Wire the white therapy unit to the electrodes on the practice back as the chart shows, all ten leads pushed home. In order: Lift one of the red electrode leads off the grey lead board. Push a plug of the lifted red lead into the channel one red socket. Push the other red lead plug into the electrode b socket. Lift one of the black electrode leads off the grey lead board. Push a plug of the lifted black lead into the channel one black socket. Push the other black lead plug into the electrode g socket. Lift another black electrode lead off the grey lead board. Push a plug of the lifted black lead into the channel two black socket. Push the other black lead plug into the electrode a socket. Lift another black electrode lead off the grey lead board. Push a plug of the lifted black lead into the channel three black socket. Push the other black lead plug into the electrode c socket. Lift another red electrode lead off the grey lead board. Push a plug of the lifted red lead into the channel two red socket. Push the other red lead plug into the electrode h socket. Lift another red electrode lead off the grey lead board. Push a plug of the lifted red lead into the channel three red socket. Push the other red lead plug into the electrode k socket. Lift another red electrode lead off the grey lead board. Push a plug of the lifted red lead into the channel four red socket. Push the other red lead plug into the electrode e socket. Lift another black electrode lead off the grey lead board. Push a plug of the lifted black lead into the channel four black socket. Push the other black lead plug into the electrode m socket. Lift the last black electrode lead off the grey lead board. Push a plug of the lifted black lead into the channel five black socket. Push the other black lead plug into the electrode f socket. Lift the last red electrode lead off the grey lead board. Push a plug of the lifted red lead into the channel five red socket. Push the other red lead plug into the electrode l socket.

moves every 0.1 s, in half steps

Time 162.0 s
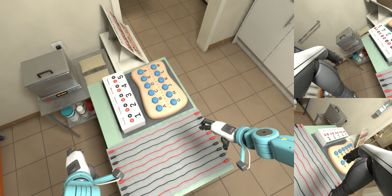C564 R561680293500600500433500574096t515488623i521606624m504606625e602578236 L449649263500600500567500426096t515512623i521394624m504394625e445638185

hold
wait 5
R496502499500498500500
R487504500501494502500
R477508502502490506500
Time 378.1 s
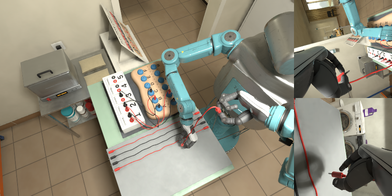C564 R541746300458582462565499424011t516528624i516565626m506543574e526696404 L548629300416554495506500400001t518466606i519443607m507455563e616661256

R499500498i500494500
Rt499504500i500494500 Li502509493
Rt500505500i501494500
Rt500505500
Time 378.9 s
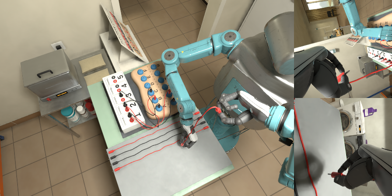C564 R541745300458583462565499424001t515534624i516556626m506543572e526696404 L548629300416554495506500400001t518466606i519443606m507455563e616661256

R496474508t502521492i503479491m500500497
R494452513t502522491i504478490m500500497 L500504500i503511492
R489434518m500500497 L499512503501502502500t500492496
R478430527500502500500t504521492m500500497 L498524505501504502500
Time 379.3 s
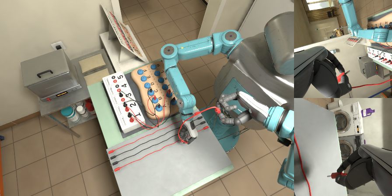C564 R539734303458582462565499424000t512536624i518556626m506543569e524690407 L548631300415553496505501400001t518466606i519444606m507455563e616663256

R464438536500506500500m500500497 L496532506501508502500
R444452547498510501500 L492544507501510502500
R429468557498514501500t507521492m500500497 L491554510501510504500
R417476560500516500500 L491560511499512504500
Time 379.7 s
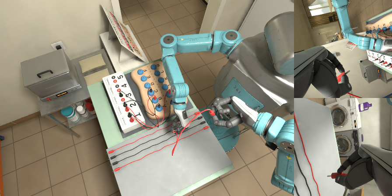C564 R526725314454582465559498419000t513535624i518556626m506544566e523684418 L547641302414551502498501400001t518466606i519444606m507455563e616671255

R413476562500516500500e506476566 L491562511499514504500
R413478562498516501500m500501498e509478563 L491562511501514504500
R414478564498516501500e512484559 L491562511501512504500
R414478564498518501500e514488552 L491564511499512503500
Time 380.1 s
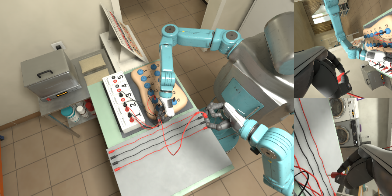C564 R507720328450581470549497413000t514535624i518556626m506544563e525680432 L545654305413548511488501401001t518466606i519444606m507455563e617684255

R414478564498518501500 L489564512499514503500
R413478562498516501500 L489564512501514504500
R413478562498516501500t506522492 L491564511501514504500
R413478562498516501500 L491564511501514504500
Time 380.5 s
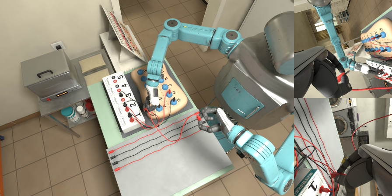C564 R489715342447581474538496408000t515535624i518556626m506545563e528679441 L543668308413546520478501402001t518466606i519444606m507455563e619695256

R414478564498518501500 L491564511499512504500
R414482564500516500500 L489562512499512504500
R415488561500514500500 L489562512499512504500
R419502560498512501500e502498506 L489564510501514504500
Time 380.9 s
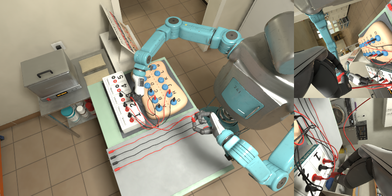C564 R471712355445581479528495404000t516535624i518556626m506545563e530678444 L541681311414543528469500405001t518466606i519444606m507455563e621705259

R425518558 L491564511501514504500
R436532548500504500500 L491560511499512504500
R451544536 L491558510499510503500
R472550522t502522492i503477490 L492548507501510502500
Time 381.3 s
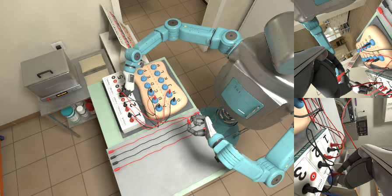C564 R458720365444581481525494403000t516535624i518556626m506545563e530681444 L539694313416541535461499408001t518466606i519444606m507455563e623713262

R487550511 L494538506501508502500
R495538504 L496526506499506503500
R498524501 L497518503
R500512500
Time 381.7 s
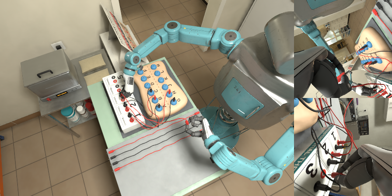C564 R457727365444581481525494403000t515535624i516556626m506545563e530684443 L538699314416539538458498409001t518466606i519444606m507455563e623716264

L501502502
hold
L500500500
hold
R498506494497500499500
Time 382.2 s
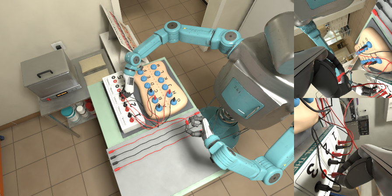C564 R457727365444581481525494403000t515535624i516556626m506545563e530684443 L538699315416539538458498409001t518466606i519444606m507455563e623716264

R497512492495500498500
R497514497
R499512504
R502508512
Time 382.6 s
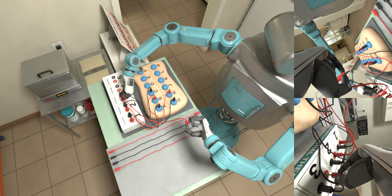C564 R457730365445581479525492403000t515535624i516556626m506545563e530686442 L538699314416540538458498409001t518466606i519444606m507455563e623716264

R503502516
R502500518
R502500518
R503500520
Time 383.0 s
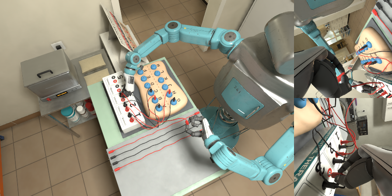C564 R458730369445581479525492404000t515535624i516556626m506545563e531686445 L538699314416539538458498409001t518466606i519444606m507455563e623716264

R502500518
R501496510
R500492500
R498490488
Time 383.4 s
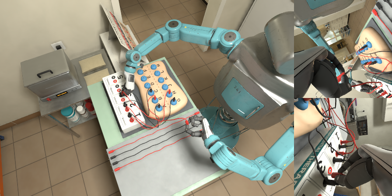C564 R458728370445581479525492403000t515535624i516556626m506545563e532685447 L538699314416539538458498409001t518466606i519444606m507455563e623716264

R497494480
R496496476
R497496478e493494486
R497498486e494492489
